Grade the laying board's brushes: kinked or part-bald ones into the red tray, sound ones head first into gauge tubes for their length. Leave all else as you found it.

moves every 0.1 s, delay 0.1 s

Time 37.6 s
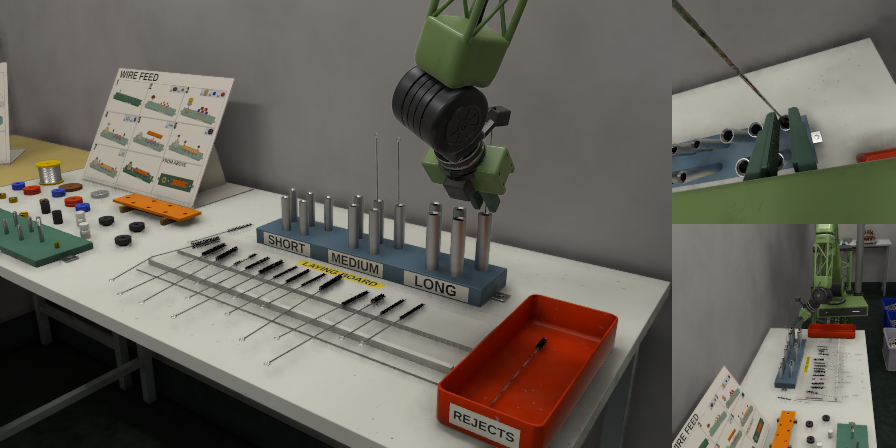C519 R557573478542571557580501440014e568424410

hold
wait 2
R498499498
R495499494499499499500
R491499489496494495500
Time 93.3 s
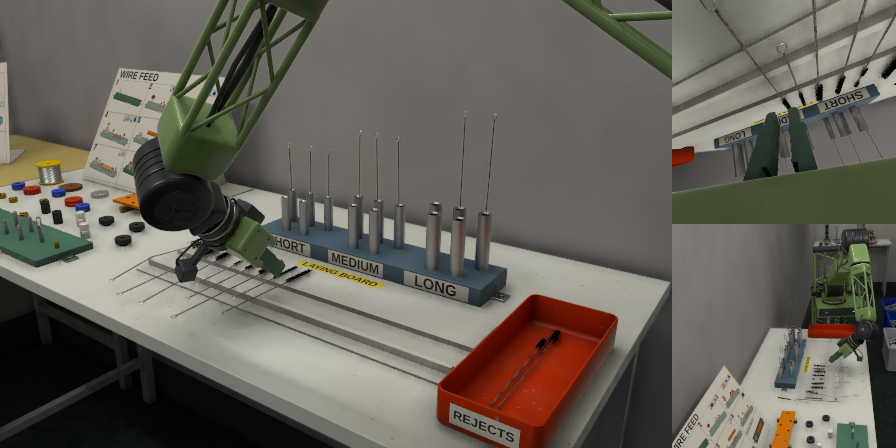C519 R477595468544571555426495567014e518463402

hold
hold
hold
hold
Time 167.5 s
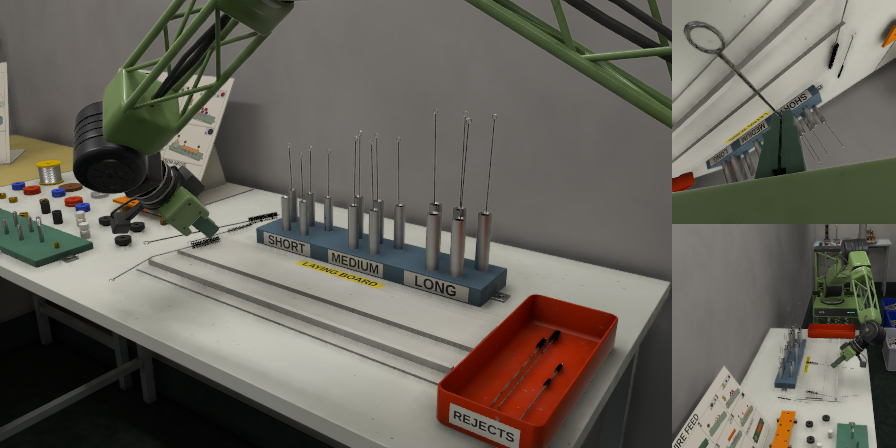C519 R453583483538570561445464576000e513474406

R539475495514526521500
R539476496514526521500
R539476496514527522500
R540476495515528523500
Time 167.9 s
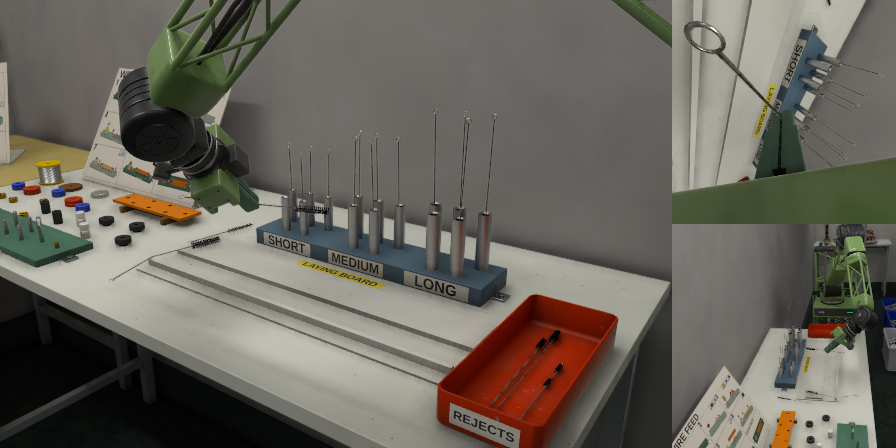C519 R471573481539569561493437577000e525458404

R541476495515528522500
R542476496515528522500
R542477497515528523500
R543477496515528523500
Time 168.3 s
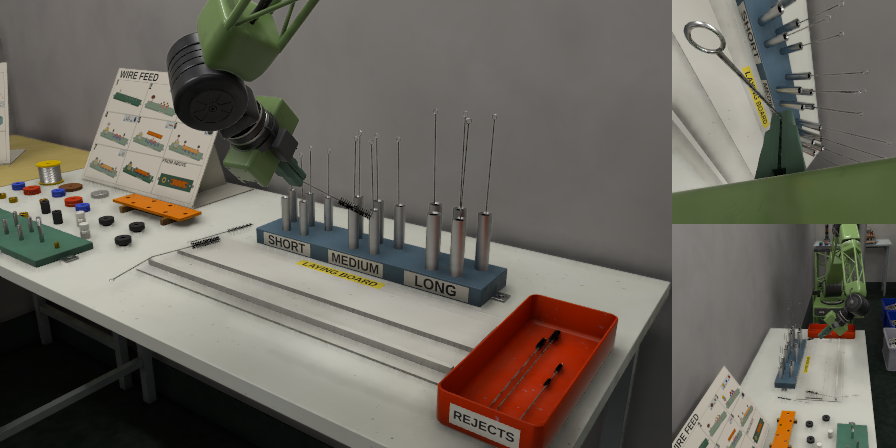C519 R489562479541568560545427552000e537443402

R543478496515528523500
R544478497515529524500
R545477498515529524500
R545478498515529524500
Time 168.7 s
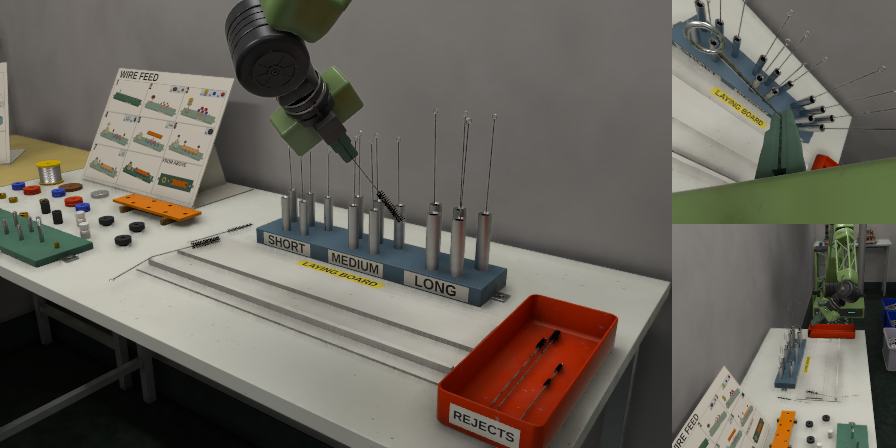C519 R508552477542569559582443508000e552430399

R545480499516529524500
R546481502516529523500
R544483504515528523500
R538488506512524520500
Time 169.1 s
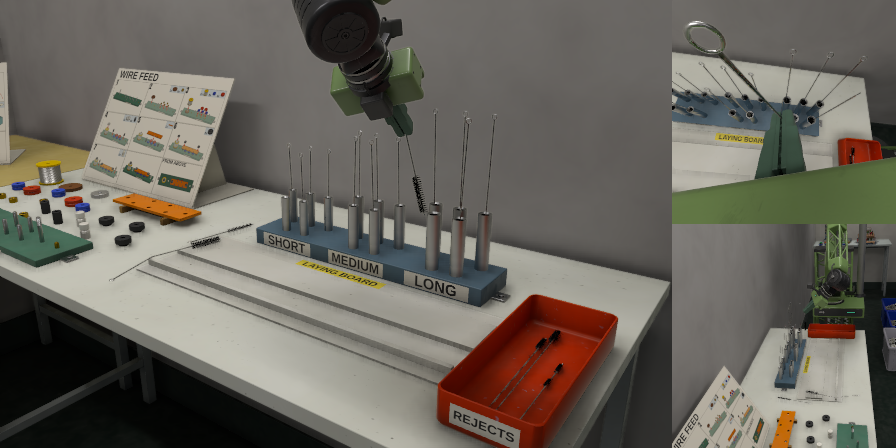C519 R528544476542570558589479460000e568419396

R526494507508517513500
R513499506505509507500
R504500503503504503500
R501500501
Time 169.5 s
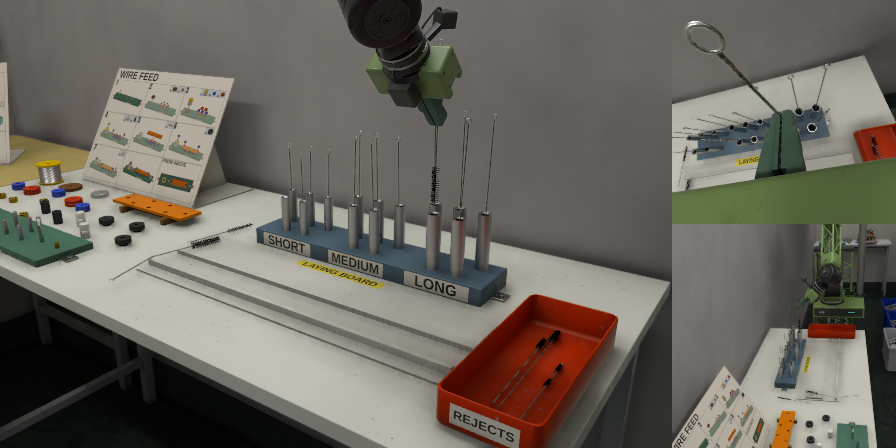C519 R538541479542571557580500440000e577414396

hold
hold
R500502500
R500506500
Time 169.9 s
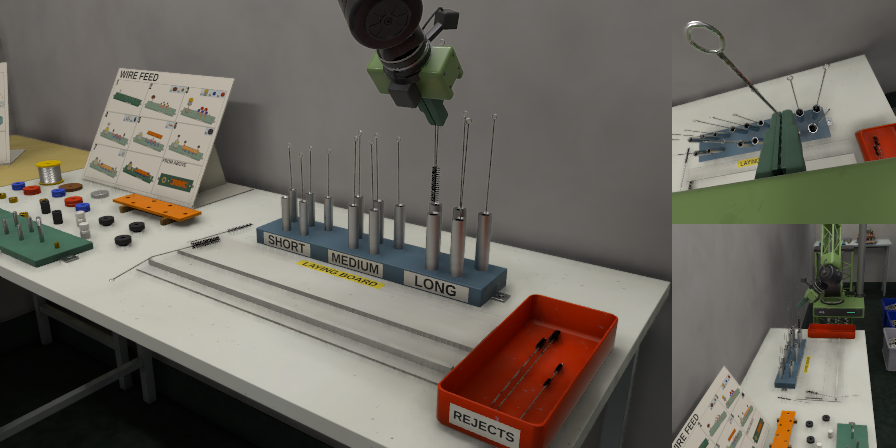C519 R538542479542571557580501440000e577414396

R500512500
R500518500
R500527500
R500535500
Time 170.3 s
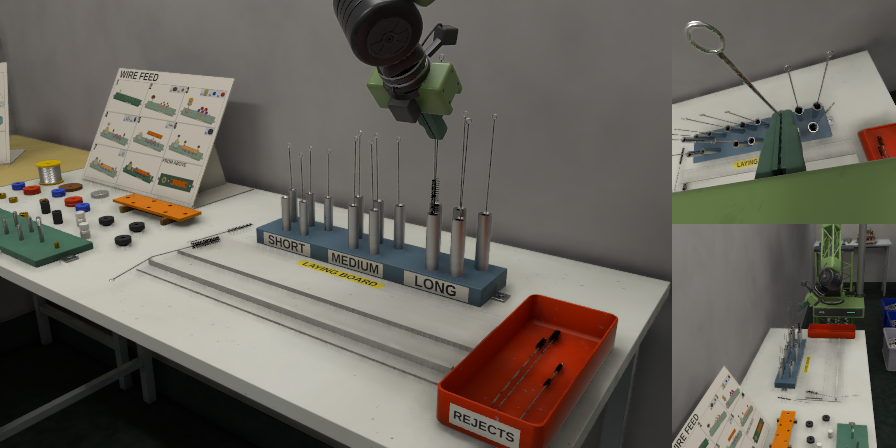C519 R538548479542571557580501440000e574416398

R499539500
R499538500
R500528500
R500517500499500500510
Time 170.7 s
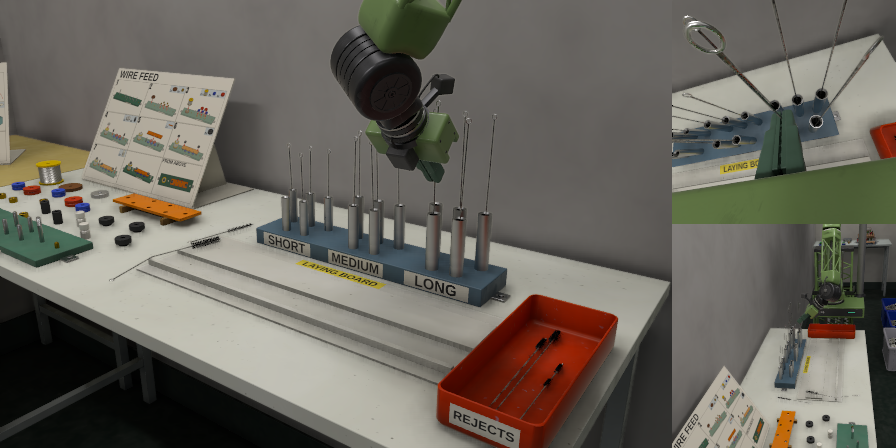C519 R538564479543570557580500440000e565424404

R501508499499500500508
R500504500
hold
hold
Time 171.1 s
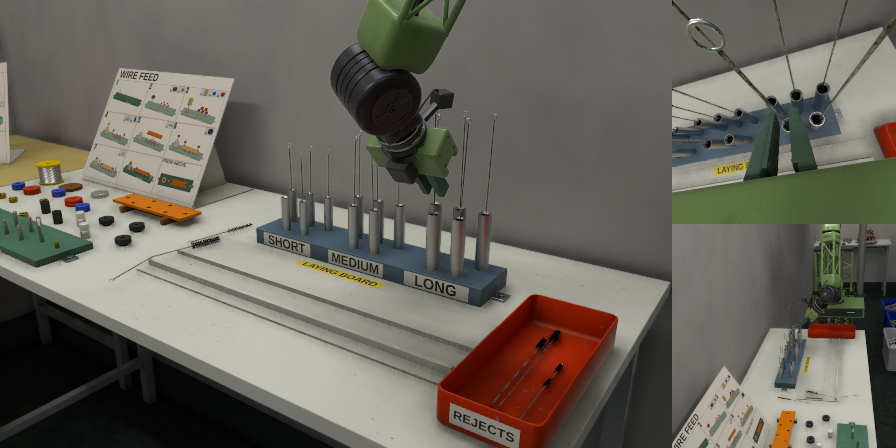C519 R538567479543571556580500440014e562426406

hold
hold
R496498495500499500500
R490496491500498499500
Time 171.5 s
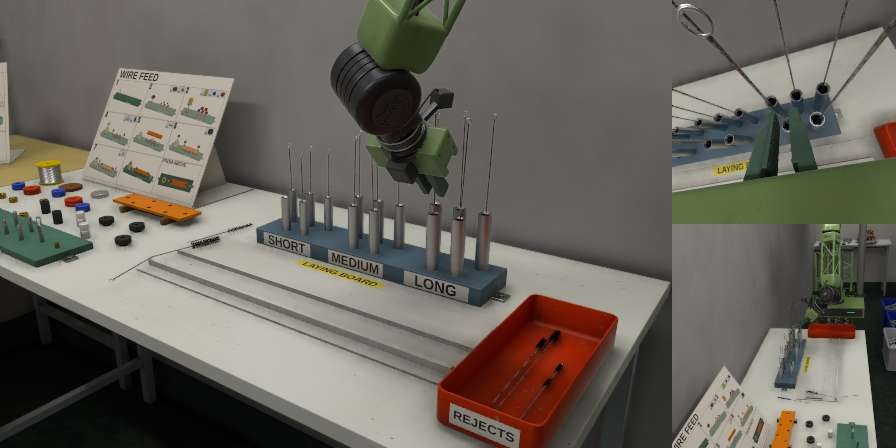C519 R538567479542571556580500440014e563426406

R478494486498494497500
R465495486495488495500
R452499494492479491500
R445504505490472488496
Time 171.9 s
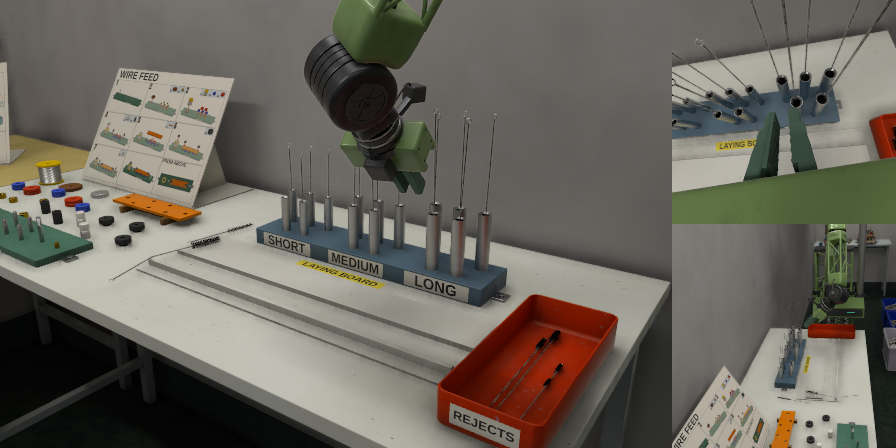C519 R526565474539571558587492452014e560426402

R446508513489469487500
R451509516488469487500
R455512519489470487500
R459512521489471488500
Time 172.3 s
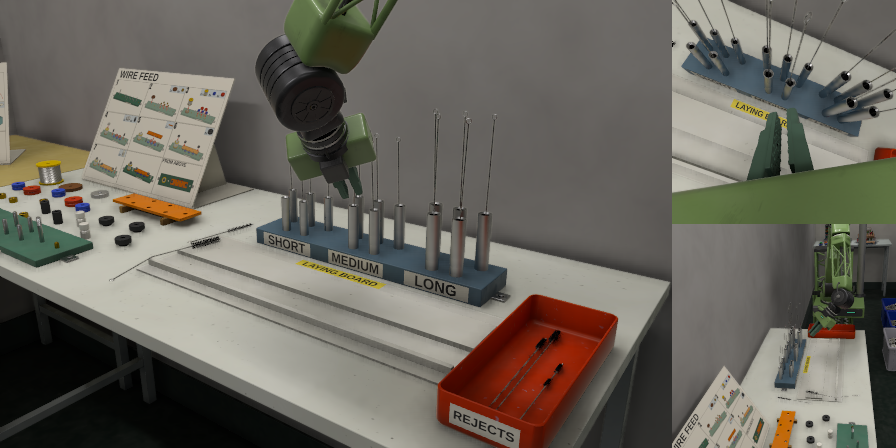C519 R503569480526576560595469498010e552432403

R461512521490472488500
R464511521491473489500
R467512520491475490500
R470511520491476490500
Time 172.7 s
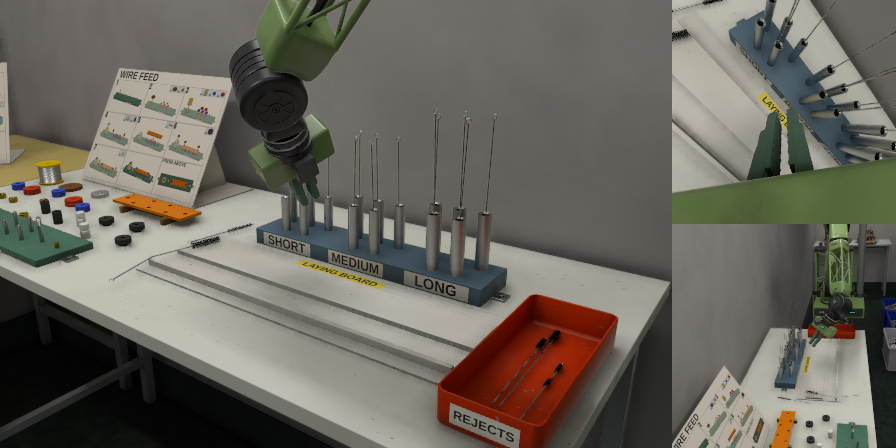C519 R486574489516581556580456541010e546439409

R470512520491476490500
R471512519491477491500
R473511519492478491500
R473512519492477491500
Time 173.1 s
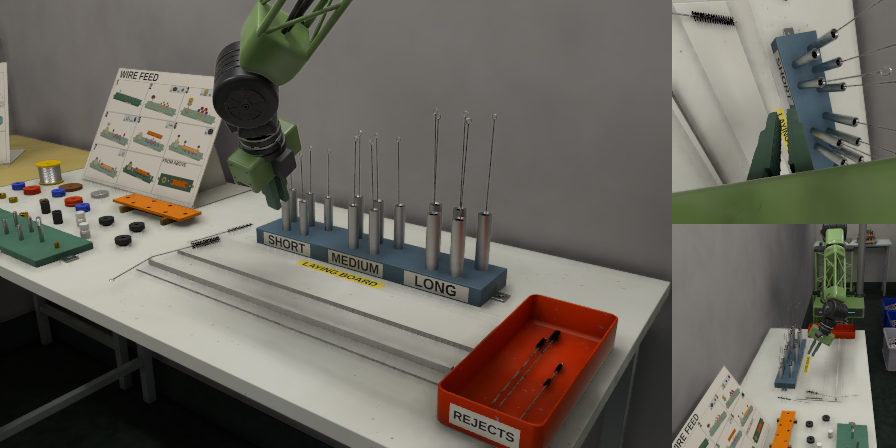C519 R474579497510587549554454571010e541448417

R474512520492477491500
R475512520492477490500
R474512519492477490500
R474514520491477490500
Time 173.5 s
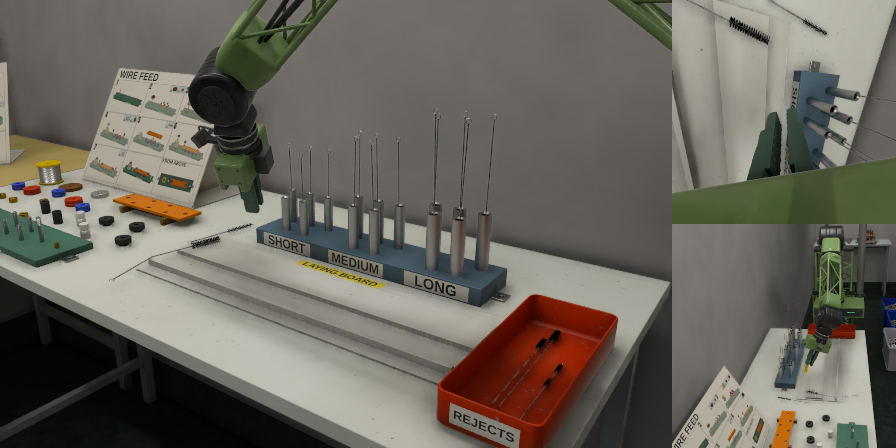C519 R463584506508591540519459589010e536459425

R474513521491477490500
R474514522491476490500
R473515522491474490500
R473516523491474489500
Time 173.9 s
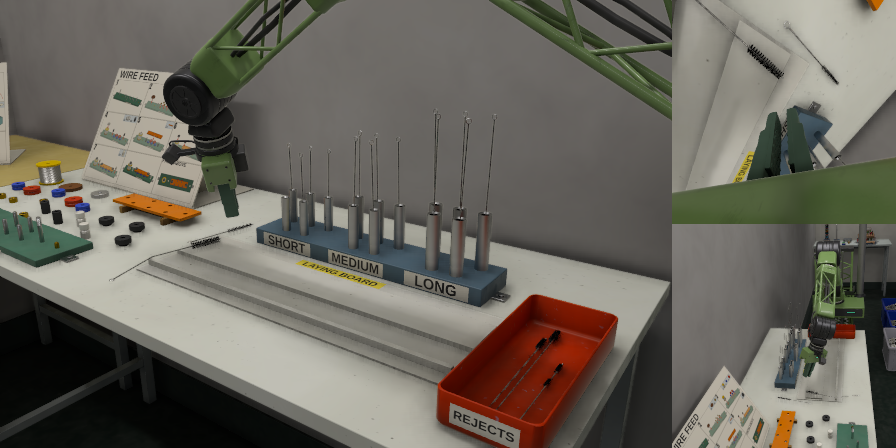C519 R451590516510595530481472594010e529475434

R475516523491475489500
R478515521492478491500
R482513519493480492500
R485512516494482493500
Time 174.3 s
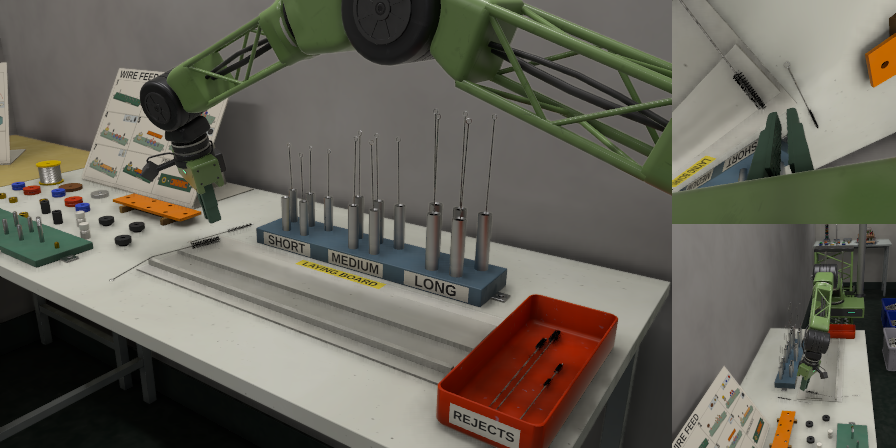C519 R441596525515597521446490583010e521500444

R489511512496486494500
R493508507498491496500
hold
hold
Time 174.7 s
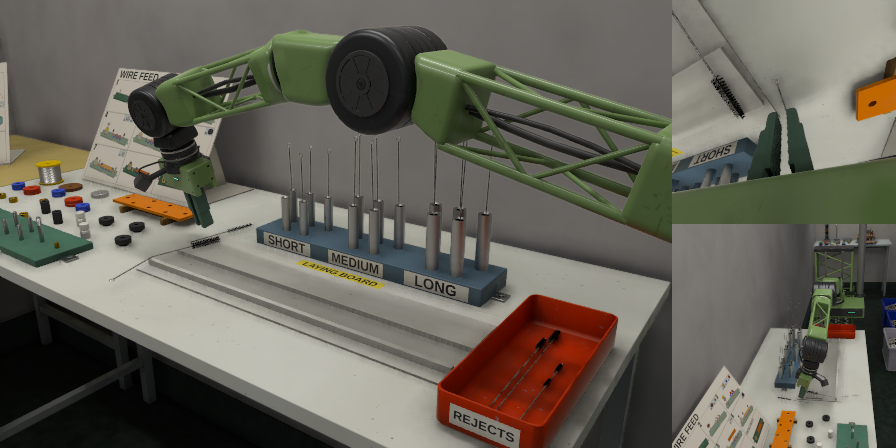C519 R437600530519597518431500572010e516521448

R500499501500500500500
hold
hold
R500503499
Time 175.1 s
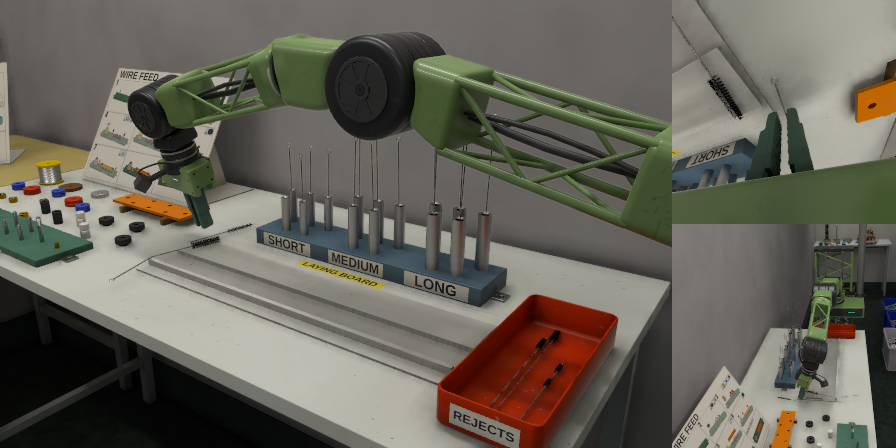C519 R437601530519597518431500572010e515522449

R500509499
R499513500
R500513500
R500512500
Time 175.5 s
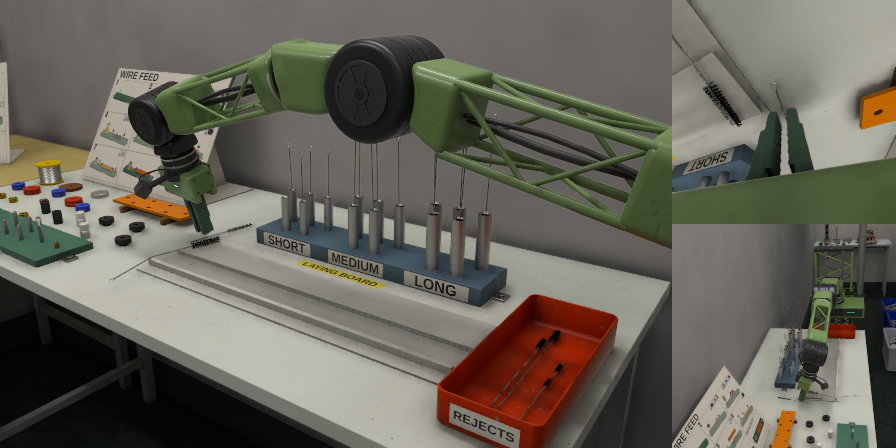C519 R437604530519597518431500572010e515524449

R500508500
R500506500
R500503500500500500490
hold
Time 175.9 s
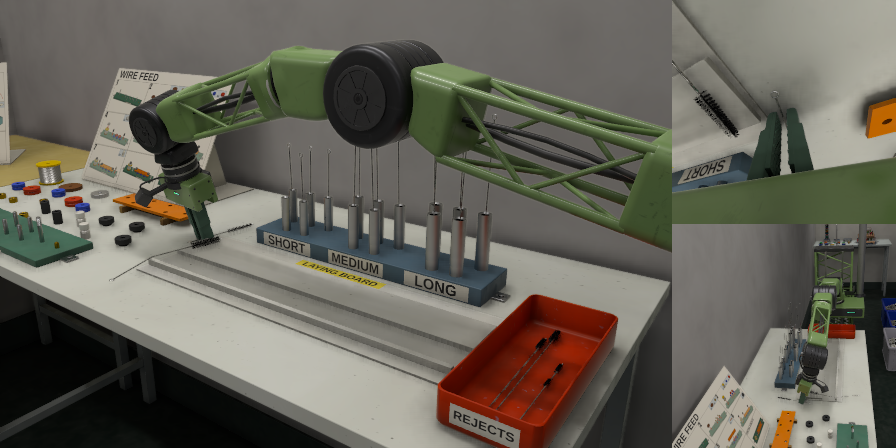C519 R437607530519597518431500572010e515525449

hold
hold
hold
hold
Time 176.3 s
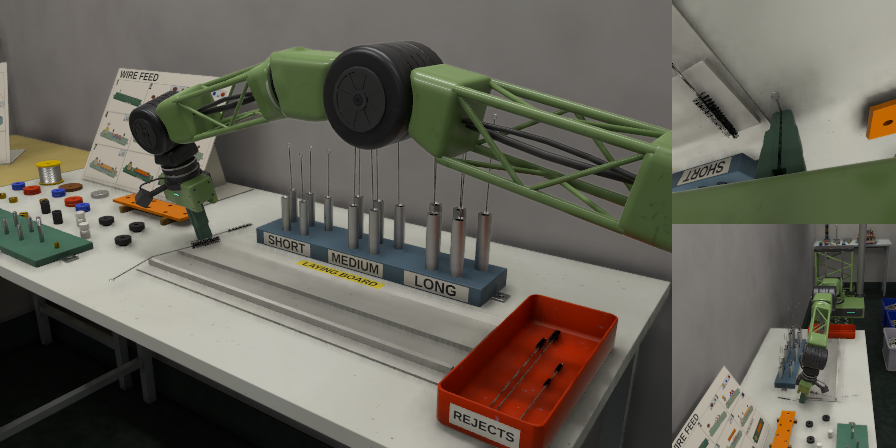C519 R437608530519597518431500572000e515525449

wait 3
R500498500
R500494500501501501500
R500487500503503503500
R500480501505505506500
R500475502509509510500
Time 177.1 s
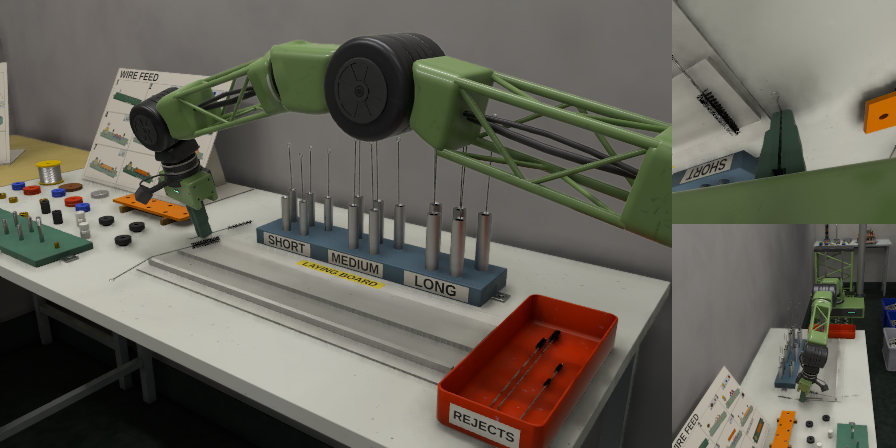C519 R437605530517597519433497574000e515521448

R501471502513513514500
R503470501515515516500
R504472502516517516500
R505475502515517515500
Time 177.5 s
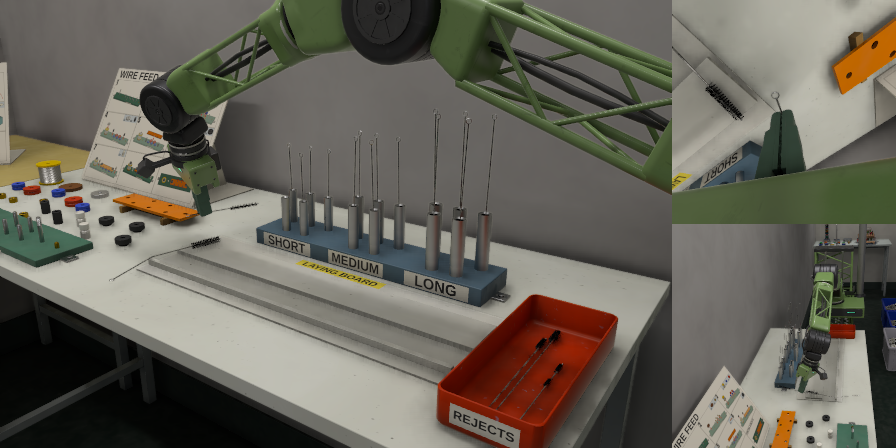C519 R437593531504594535449472582000e521496442

R506478501514516514500
R508479501513516513500
R508480500512516512500
R508481500512516512500
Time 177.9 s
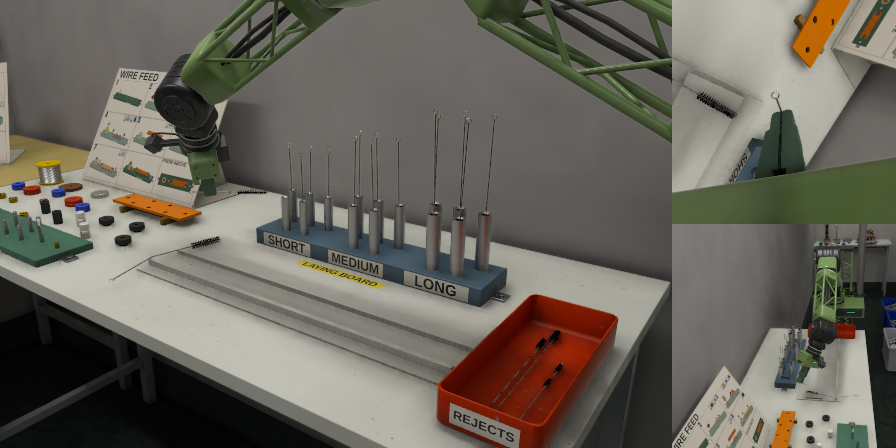C519 R440583531496584555479446581000e526480435

R509482500512516512500
R510482500511517512500
R512483499511517513500
R512484499511517513500
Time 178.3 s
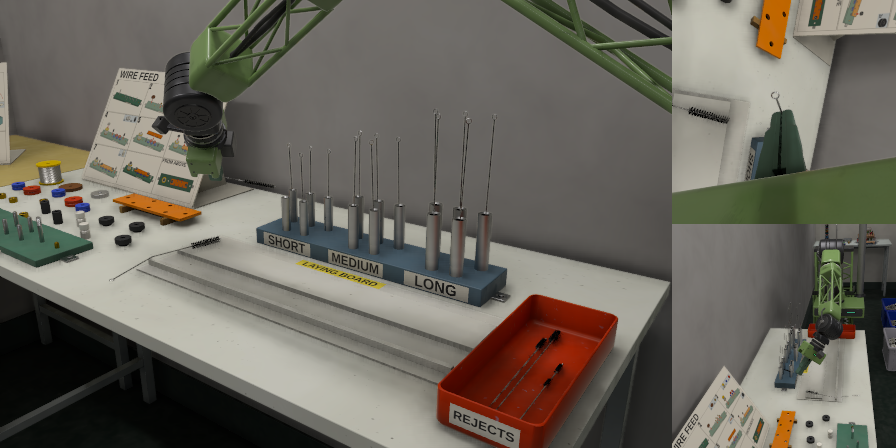C519 R444575531498572569509431572000e528472430

R513482498512518513500
R514483498512520515500
R516483498513521516500
R519482497514522517500
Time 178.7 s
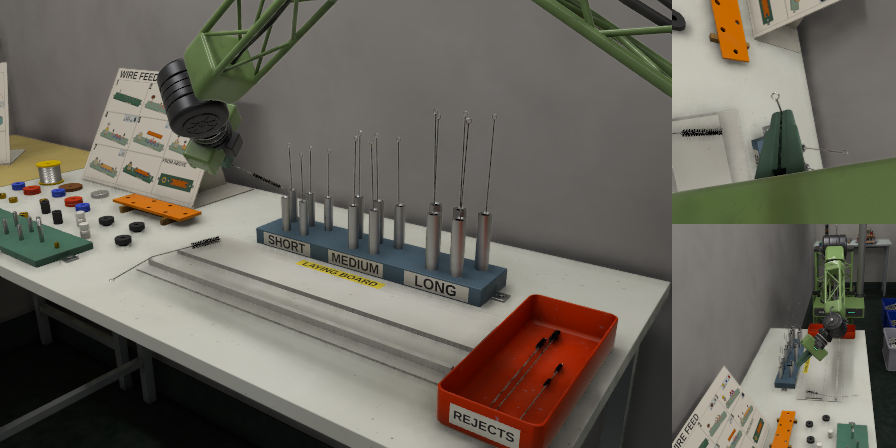C519 R450568530504559581541425552000e528468425

R520482496515524519500
R523481495516526521500
R525483495517527523500
R526483494518528524500
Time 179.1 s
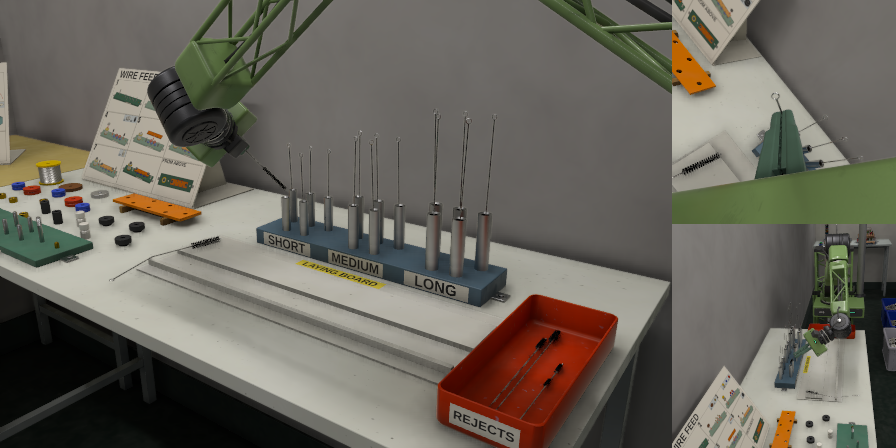C519 R459560528520543588574434515000e526467422

R528484494519529526500
R529487494519528527500
R528490495519526525500
R524493496516523521500
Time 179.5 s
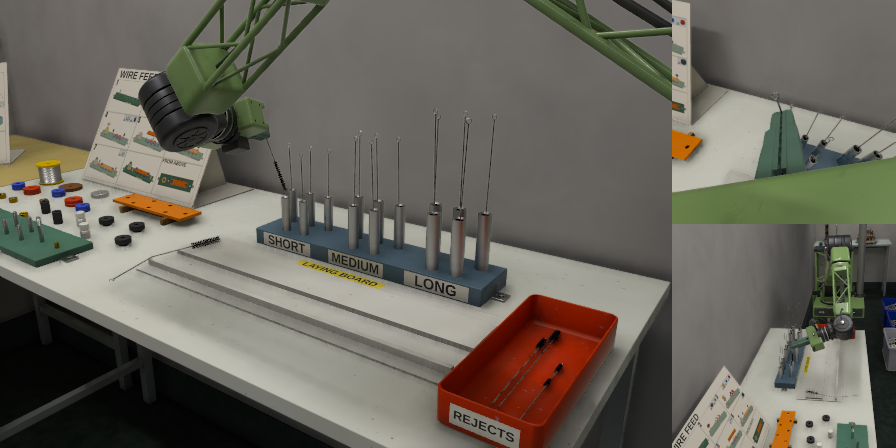C519 R470553525543530585589470466000e525469421

R516497499511516515500
R510499501507510509500
hold
R501501501501501501500
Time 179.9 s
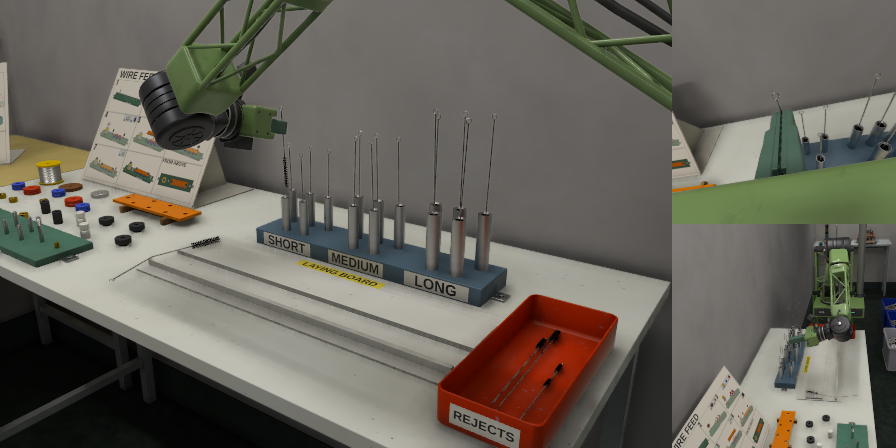C519 R478550524557526578581499441000e524472423

R500500500
hold
hold
R500501500499500501500
R499503499498500501500
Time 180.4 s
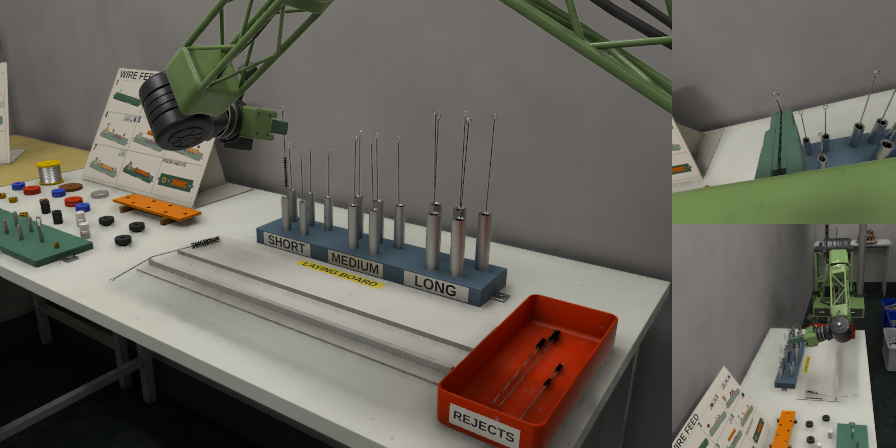C519 R478551525558526577580500440000e524472424

R499505499
R499508500499500501500
R500512500
R501515500
